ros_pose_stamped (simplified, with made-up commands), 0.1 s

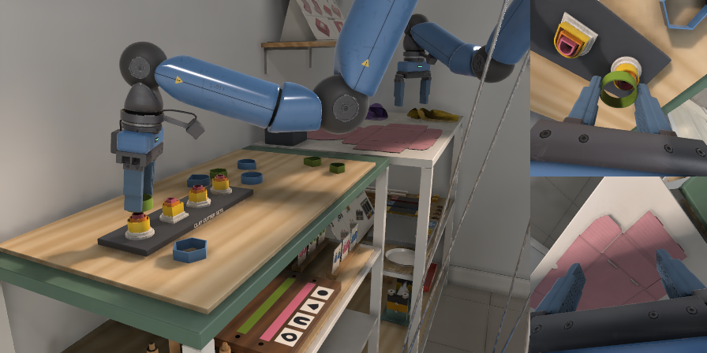R 590 -276 152, 0 0 -100, 0 100 0, 94. L 271 650 85, 8 12 -99, -86 51 -1, 45. Base. Camera -490 789 335, 86 -43 -28, -45 -89 -2
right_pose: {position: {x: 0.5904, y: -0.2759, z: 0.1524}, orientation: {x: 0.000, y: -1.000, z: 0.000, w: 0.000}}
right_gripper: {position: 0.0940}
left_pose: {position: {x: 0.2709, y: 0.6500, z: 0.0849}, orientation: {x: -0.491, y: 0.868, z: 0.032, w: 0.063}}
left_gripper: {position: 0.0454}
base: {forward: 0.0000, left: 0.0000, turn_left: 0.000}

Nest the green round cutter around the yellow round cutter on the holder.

right_pose: {position: {x: 0.5910, y: -0.2765, z: 0.1522}, orientation: {x: 0.000, y: -1.000, z: 0.000, w: 0.000}}
left_pose: {position: {x: 0.2644, y: 0.6559, z: 0.0846}, orientation: {x: -0.500, y: 0.863, z: 0.037, w: 0.061}}
left_gripper: {position: 0.0396}
